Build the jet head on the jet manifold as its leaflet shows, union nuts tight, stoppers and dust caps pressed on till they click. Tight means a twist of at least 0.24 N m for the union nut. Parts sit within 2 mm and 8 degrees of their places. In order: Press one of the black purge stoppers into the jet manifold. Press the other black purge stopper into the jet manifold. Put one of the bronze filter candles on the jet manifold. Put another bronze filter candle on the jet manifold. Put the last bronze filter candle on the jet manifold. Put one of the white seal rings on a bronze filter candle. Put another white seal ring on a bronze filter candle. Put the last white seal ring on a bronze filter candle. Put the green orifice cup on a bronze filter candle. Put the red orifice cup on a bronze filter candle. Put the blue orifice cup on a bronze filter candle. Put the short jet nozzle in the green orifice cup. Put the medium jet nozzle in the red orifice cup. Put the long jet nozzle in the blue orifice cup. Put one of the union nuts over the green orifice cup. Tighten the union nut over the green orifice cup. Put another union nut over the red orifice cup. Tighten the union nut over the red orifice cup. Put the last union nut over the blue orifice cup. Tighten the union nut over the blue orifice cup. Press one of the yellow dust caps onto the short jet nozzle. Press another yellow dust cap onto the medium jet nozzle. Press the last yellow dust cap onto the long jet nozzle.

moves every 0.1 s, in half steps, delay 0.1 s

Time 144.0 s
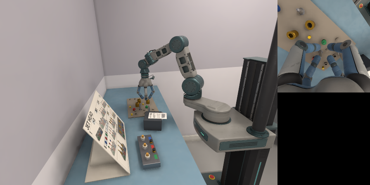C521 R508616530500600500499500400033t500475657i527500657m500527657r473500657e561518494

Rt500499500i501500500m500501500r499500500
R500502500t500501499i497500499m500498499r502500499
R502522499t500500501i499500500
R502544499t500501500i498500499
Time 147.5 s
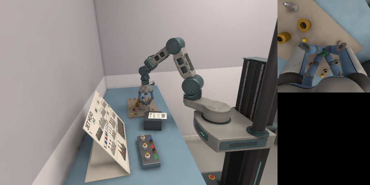C521 R508626528500600500498500400016t500482657i517500657m500517657r482500657e556520497

R496430422500510500500m500486492r514500493
R495448405499512498500i486500492
R495462396499514498500
R496476390499514498500
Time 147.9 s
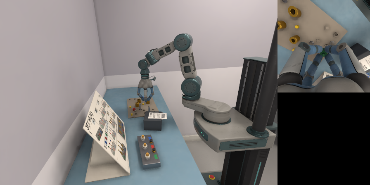C521 R507612511499600500491500400016t500482656i517500657m500517657r482500657e565515485

R497486389499514498500
R496494388499514498500
R494498389499514498500e511498467
R494500389497514500500
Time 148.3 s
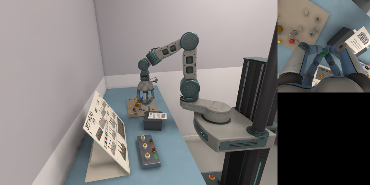C521 R506610488500600501480501402016t500482656i517500657m500517657r482500657e569513474

R496500388497514500500
R495500386499516498500
R493500387499516498500
R496500390500514500500
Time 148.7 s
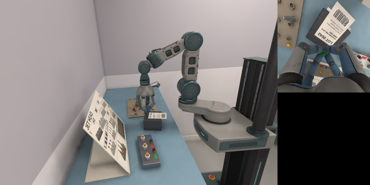C521 R505610464500600500469500405016t500482656i517500657m500517657r482500657e570513467

R496500390498514501500
R494500389497514500500
R494500389499514498500
R494500389500514500500
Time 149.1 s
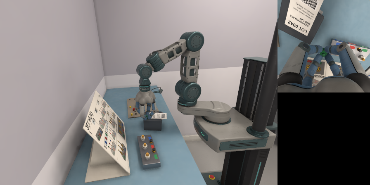C521 R504610440500600500459500409016t500482656i517500657m500517657r482500657e568513459

R496500388498514501500
R494500389498514501500
R496502390499514498500
R494504392499514498500
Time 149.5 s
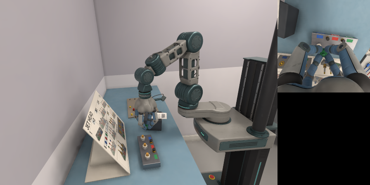C521 R503610416500600500450500414016t500482656i517500657m500517657r482500657e562513448

R495506399498514501500
R498506420498512501500
R499506443498508501500
R498508457498504501500
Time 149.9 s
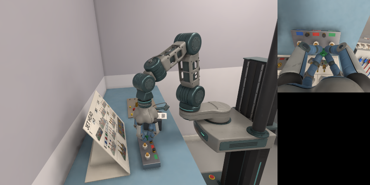C521 R503611397500600500442500419016t500482656i517500657m500517657r482500657e556514435

R498512464498504501500
R498510476
R498506489
R500502497
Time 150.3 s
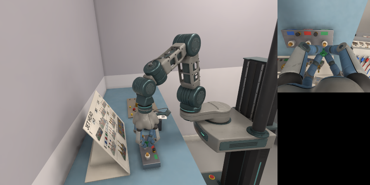C521 R502613390500600500440500420016t500482656i517500657m500517657r482500657e553515430

hold
R500500500
Ri487499493r514499493
hold
R500500500
hold
R500510500
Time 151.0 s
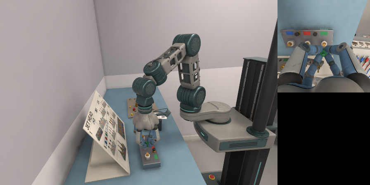C521 R502613390500600500440500420016t500482656i517500657m500517657r482500657e553515430

R502526499
R502534499
R502534499500502500500
R502528499
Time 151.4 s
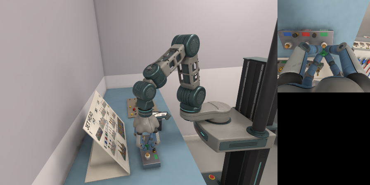C521 R502618390500600500440500420016t500482656i517500657m500517657r482500657e551515428

R500520500
R500510500
Ri487499493m499486493r514499492
Ri487499493m499486493r514499492
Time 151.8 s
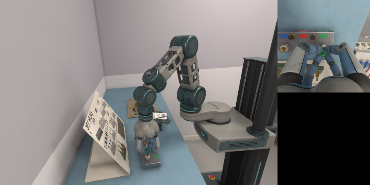C521 R503622390500600500439500421016t500482656i517500657m500517657r482500657e549516427

Ri487499493m499486493r514499492
Ri487499493m499486493r514499493
Rt500505498i491499496m499491496r509499496
R500504503i491499496m499491496r509499496
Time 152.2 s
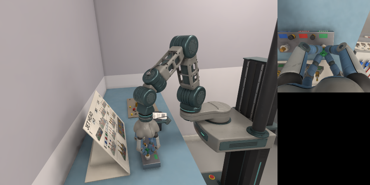C521 R503622390500600500439500421016t500482656i517500657m500517657r482500656e549516427

R500506503i491499496m499491496r510499496
R498506501i491499496m499490496r510499496
R500506500i491499496m499490496r510499496
R500506500i491499495m499490495r510499495
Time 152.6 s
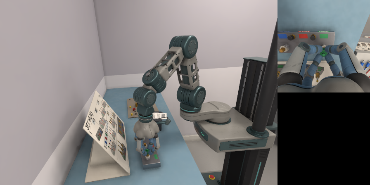C521 R502624390500600500439500421017t500482657i517500657m500518657r481500657e549516427

R500506500i491499495m499490495r510499495
R500504500i491499496m499490495r510499495
Ri491499496m499490495r510499495
Ri491499496m499490495r510499495
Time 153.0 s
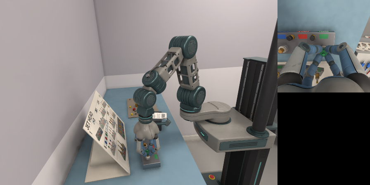C521 R502625390500600500439500421016t500482657i517500657m500517657r482500657e548517426

Ri491499496m499490495r510499495
Ri491499496m499491495r510499495
R500502500i491499496m499491495r510499495
R500506500i491498496m499490495r510499495
R500508500i491498496m499490496r510499496
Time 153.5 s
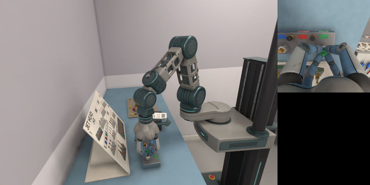C521 R502625390500600500439500421017t500482657i517500657m500518657r482500657e548517426

R500508500i491498496r510498496
Ri491498496m499490496r510498496
R501502502i491498496m499490495r510498495
Ri491498496m499490495r510498495
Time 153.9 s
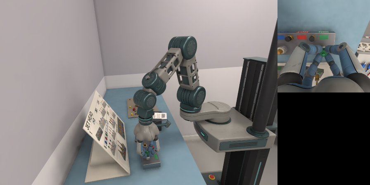C521 R502626390500600500439500421017t500482657i517500657m500518657r482500657e548517425

Ri491498496m499490495r510498495
Ri491498496r510498495
Rt500504498i493499497m500493496r507499496
Rt500501499i498500499m500498499r502500499
Rt500499500i501500500m500501500r499500500
Rt500497500i503500500m500503500r497500500
Rt500495500i505500500m500505500r495500500
Rt500493500i507500500m500507500r494500500
Rt500496500m500505500r496500500
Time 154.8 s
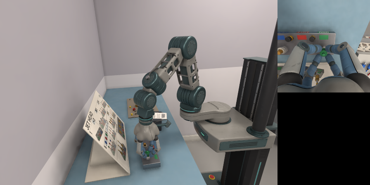C521 R503626390500600500439500421022t500479657i520500657m500520657r479500657e548517426

hold
Ri501500500
Rt500500501
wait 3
R500488500
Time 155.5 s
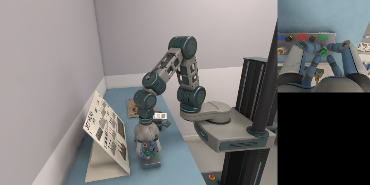C521 R503626390500600500439500421032t500475658i525500657m500525657r475500657e548517426

R498474501
R498460507
R497454521
R490454550500504500500
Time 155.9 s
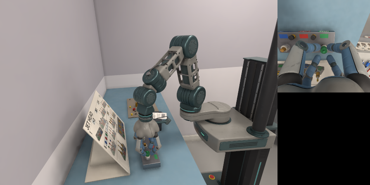C521 R502621391500600500439499421032t500475658i525500657m500525657r475500657e550516428

R487462580500508500500
R482474602500508497500
R482484611500508497500
R481490613502510499500
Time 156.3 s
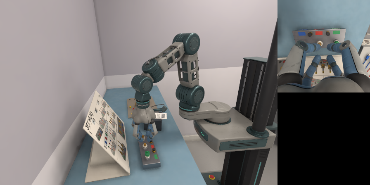C521 R500613406500600499436499423032t500475658i525500657m500525657r475500657e555514438

R481494613501510502500
R481498613500508500500
R481500613500508500500
R481500613502510499500
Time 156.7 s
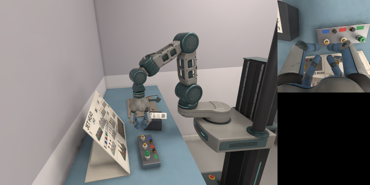C521 R496612430500600499431499428032t500475658i525500657m500525657r475500657e557513449

R481500613503510500500
R480500615501510502500
R480500615500510500500
R481500613500510500500
